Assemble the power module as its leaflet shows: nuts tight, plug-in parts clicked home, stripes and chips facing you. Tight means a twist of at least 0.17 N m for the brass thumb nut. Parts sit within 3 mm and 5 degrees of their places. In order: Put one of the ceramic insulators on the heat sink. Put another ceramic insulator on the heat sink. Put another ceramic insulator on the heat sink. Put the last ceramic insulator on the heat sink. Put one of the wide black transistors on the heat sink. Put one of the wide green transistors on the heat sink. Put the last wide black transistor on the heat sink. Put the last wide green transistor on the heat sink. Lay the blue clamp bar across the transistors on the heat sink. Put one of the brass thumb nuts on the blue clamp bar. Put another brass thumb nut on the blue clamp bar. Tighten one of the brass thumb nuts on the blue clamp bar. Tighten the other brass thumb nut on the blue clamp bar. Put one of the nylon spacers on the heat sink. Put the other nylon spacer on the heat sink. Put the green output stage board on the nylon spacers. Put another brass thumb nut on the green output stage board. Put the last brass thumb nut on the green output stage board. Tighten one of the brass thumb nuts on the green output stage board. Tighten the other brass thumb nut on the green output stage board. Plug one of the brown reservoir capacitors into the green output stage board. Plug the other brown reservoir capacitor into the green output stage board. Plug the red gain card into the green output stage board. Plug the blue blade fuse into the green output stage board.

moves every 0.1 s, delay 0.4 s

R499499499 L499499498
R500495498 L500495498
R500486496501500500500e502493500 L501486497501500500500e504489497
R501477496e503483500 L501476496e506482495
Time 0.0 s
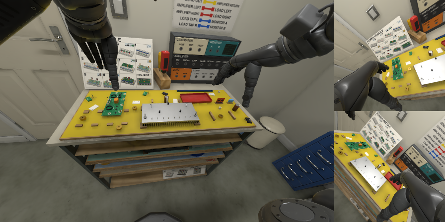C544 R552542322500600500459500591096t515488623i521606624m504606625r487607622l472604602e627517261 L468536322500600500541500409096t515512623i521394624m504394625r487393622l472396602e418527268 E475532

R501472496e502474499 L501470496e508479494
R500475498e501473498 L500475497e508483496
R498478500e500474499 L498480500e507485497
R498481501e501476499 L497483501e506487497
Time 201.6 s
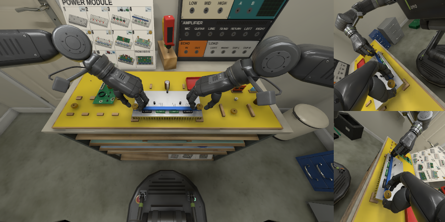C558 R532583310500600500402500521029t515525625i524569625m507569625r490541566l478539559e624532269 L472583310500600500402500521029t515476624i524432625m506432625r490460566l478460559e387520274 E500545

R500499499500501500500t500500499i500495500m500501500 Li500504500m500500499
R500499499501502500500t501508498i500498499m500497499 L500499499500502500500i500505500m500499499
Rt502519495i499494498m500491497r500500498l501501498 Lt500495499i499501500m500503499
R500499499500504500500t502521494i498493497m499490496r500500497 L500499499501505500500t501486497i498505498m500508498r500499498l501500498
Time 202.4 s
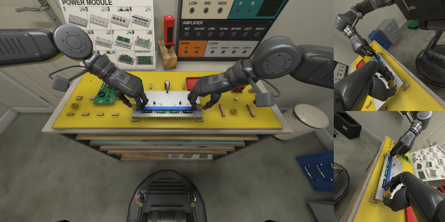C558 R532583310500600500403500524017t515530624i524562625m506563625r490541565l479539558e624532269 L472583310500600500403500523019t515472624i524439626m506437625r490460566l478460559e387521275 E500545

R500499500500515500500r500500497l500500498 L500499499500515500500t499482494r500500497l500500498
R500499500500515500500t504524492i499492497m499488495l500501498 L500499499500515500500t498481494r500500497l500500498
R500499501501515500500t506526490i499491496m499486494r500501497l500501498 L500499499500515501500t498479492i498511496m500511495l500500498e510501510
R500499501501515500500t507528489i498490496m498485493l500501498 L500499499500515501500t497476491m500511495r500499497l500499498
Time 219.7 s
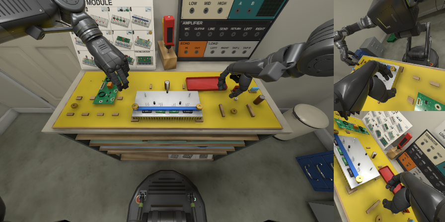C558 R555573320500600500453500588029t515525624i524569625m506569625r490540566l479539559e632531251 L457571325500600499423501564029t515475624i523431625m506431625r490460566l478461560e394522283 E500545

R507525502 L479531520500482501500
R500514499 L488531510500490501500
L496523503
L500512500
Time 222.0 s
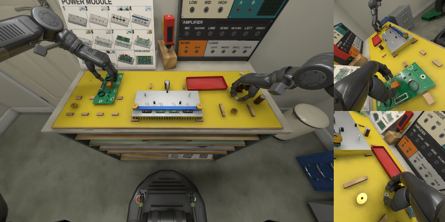C558 R579594329500600500450500587018t515532623i523565625m506566625r490540566l479539559e636541245 L434586348500600496400500501029t515475624i523431625m506431625r490460566l478461560e388533280 E500545

hold
Rt500502500i500496500m500497500
Rt500505500i500494500m500495500
Rm500495500
Rt500504500i500493500m500495500
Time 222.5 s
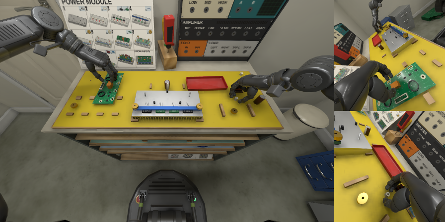C558 R578595329500600500450500587023t515528624i524566626m506566625r490540566l479539559e636541245 L434586348500600496400500501029t515475624i523431625m506431625r490460566l478461560e388533280 E500545

Rt500504500i500494500m500495500
Ri500493500m500495500
Rt499504500i499493499m500495500
Rt499504500i499494499m500494500
Rt500501499i499497499m500499499
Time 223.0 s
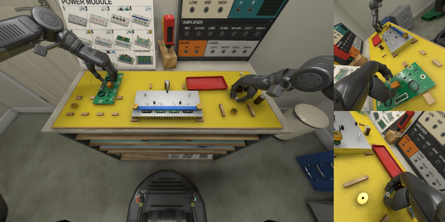C558 R578595329500600500450500587013t516533624i524560626m506561625r490540566l479539559e636541245 L434586348500600496400500501029t515475624i523431625m506431625r490460566l478461560e388533280 E500545

Rt501506498i499497499m500498498r500500499l500500499
Rt502511496i499495498m500496497r500500497l501500497
Rt502513496
R500498499i499494498m500495498r500500497
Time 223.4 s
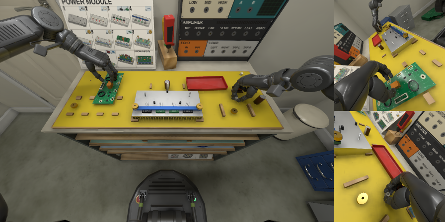C558 R578595329500600500450500587005t515534625i524554626m506556626r490540566l479539559e636541245 L434586348500600496400500501029t515475624i523431625m506431625r490460566l478461560e388533280 E500545

R500495499r500500497l501500498e500496501
R500491499l501500498e499496501
R500486499r500500497l500500498e500496501
R499482499r500500497l500500498e499496500
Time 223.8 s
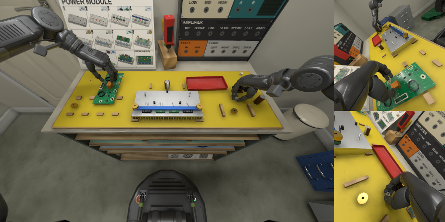C558 R578595329500600500450500587004t515536624i524553626m506556625r490540564l479539558e636541245 L434586348500600496400500501029t515475624i523431625m506431625r490460566l478461560e388533280 E500545

R498470500500499500500e499493501
R495459499500497500500r500501497l500501498e497489504
R485454498500492500500
R474457498500486500500
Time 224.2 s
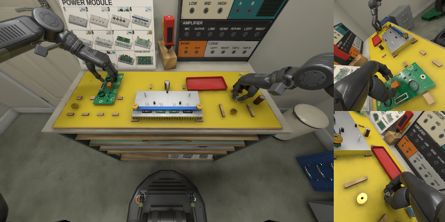C558 R578593329500600500450500587003t515536624i525553626m507556625r490540561l479539555e636541245 L434586348500600496400500501029t515475624i523431625m506431625r490460566l478461560e388533281 E500545

R462469498500479500500m499494497r499501499l500501499
R454481498500475500500
R450491497500472500500e483484532
R448496497500471500500t502511497r500502499l500501499e479484535
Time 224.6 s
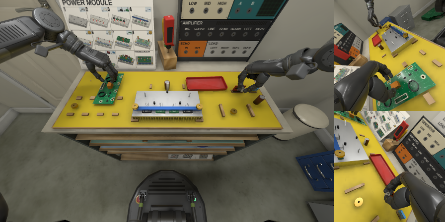C558 R576578329500600500445500584003t515536624i525553626m507556625r490541557l479540552e635537246 L434586348500600496400500501029t515475624i523431625m506431625r490460566l478461560e388533281 E500545

R448499497500471500500
R447500497500471501500
R448505497500471501500
R452510497500473501500e469503538
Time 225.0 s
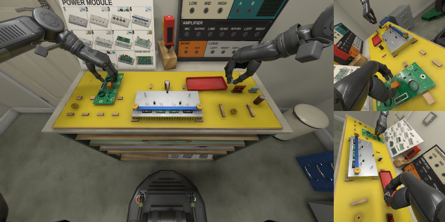C558 R558569328500600500420500560003t515536624i525553626m506555625r490541557l478541551e629530258 L434586348500600496400500501029t515475624i523431625m506431625r490460566l478461560e388533281 E500545

R464518497500480501500e475506529
R478523498500488500500e485509518
R491522498500494500500e493510510
R498514498
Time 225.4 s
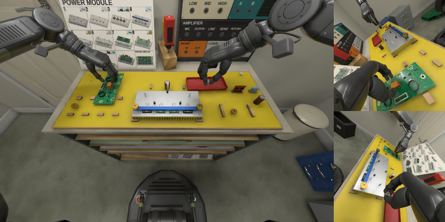C558 R536570328500600500402500521003t515536624i525553626m506555625r490543556l478542551e618527275 L434586348500600496400500501029t515475624i523431625m506431625r490460566l478461560e389533281 E500545

R501507498
L500498499
hold
hold
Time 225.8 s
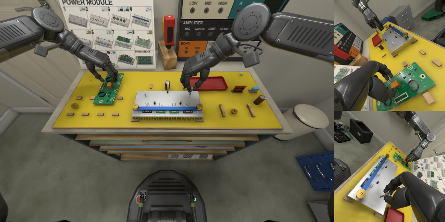C558 R525578327501600500400501500003t516536624i525553626m506555625r490543556l478542551e611529283 L434586348500600496400500501029t515475624i523431625m506431625r490460566l478461560e389533280 E500545

hold
hold
R501499500
hold
R501499499i498493497m500495498
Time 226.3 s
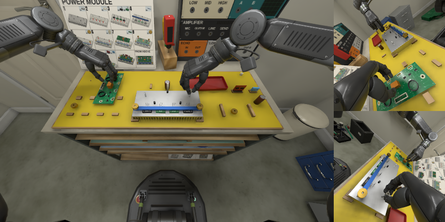C558 R525580327500600500400500500003t516536624i525553626m506555625r490543556l478542551e611530283 L434586348500600496400500501029t515475624i523431625m506431625r490460566l478461560e388533280 E500545

hold
hold
hold
R501499499499500501500
R501500499497500503500
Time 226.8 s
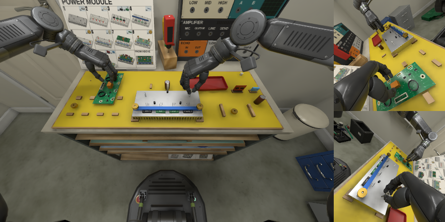C558 R525580327500600500400500500003t515536624i525553626m506555625r490543556l478542551e611530283 L434586348500600496400500501029t515475624i523431625m506431625r490460566l478461560e388533280 E500545

R501501499
R501501500
R501501499
R500502499
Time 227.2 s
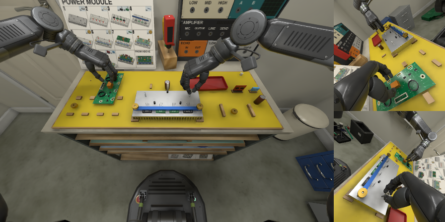C558 R525580327499600499400499500003t515536624i525553626m506555625r490543556l478542551e611530283 L434586348500600496400500501029t515475624i523431625m506431625r490460566l478461560e388533280 E500545

R500502499
R500501499
R501500499
hold
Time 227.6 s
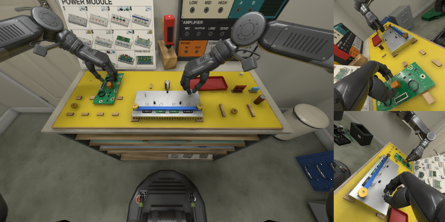C558 R525581327498600497400498500003t515536624i525553626m506555625r490543556l478542551e611532283 L434586348500600496400500501029t515475624i523431625m506431625r490460566l478461560e388533280 E500545

hold
R500499499
R500500499
R500504499
R500508499
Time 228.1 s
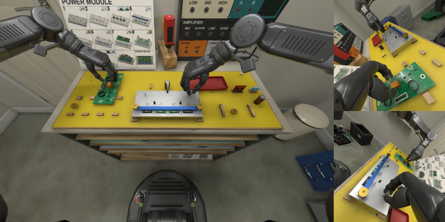C558 R525582327498600497400498500003t515536624i525553626m506555625r490543556l478542551e611532283 L434586348500600496400500501029t515475624i523431625m506431625r490460566l478461560e388533280 E500545

R501511499
R501511499
R500508499
R500505499
hold
